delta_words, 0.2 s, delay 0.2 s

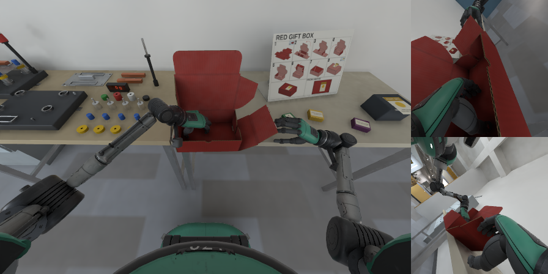R 272 422 327, -80 52 30, -54 -84 1, 59, tips 16 10 125, 21 84 126, 4 84 125, -13 85 122, -28 87 109. L -38 457 368, -7 97 24, -94 2 -34, 69, tips 15 -4 125, 21 -89 126, 4 -89 125, -12 -90 122, -27 -91 108. Base. Head 0 45. Camera 1275, 0 80 61, 100 0 0

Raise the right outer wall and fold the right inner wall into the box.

R left 40 up 44 away 23 tipnear 8 ccw 12 tipright 4 open 1t500500500i500500500m500502500r500500500 L left 1 down 12 near 1 tipnear 1 tipleft 1 close 4t500495500i500501500m500501500r500499500l500500500
